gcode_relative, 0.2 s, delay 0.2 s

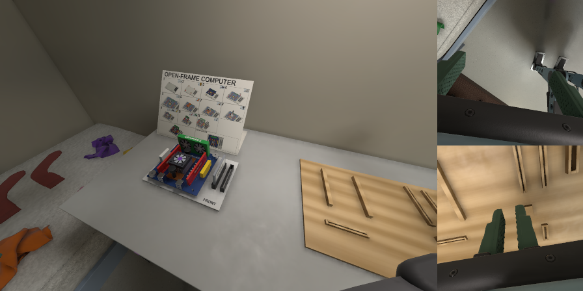R 302 -610 138, 0 1 -100, -51 -86 -1, 16. L 358 460 103, -1 0 -100, 0 -100 0, 110. Base. Camera 220 -14 445, 74 -13 -66, -17 -99 0

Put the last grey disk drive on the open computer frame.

T1 G91 G1 X-13.7 Y-46.0 Z0.0
